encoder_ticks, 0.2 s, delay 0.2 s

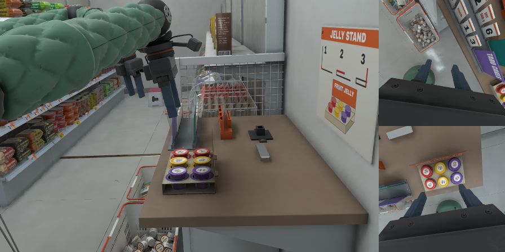R joints 87 67 -79 121 -97 96 -104, 681 -368 181, 16 -7 -98, -40 -92 0, 80. L joints 102 33 -100 118 -93 85 -74, 674 27 148, 17 6 -98, 36 -93 0, 50. Torso joints 593. Base. Camera 443 -1122 375, 33 90 -29, 93 -36 -5
3042,2811,1153,3420,946,3137,867,80,3213,2422,913,3387,993,3014,1202,50,593,0,0,2048

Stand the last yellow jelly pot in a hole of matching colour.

done
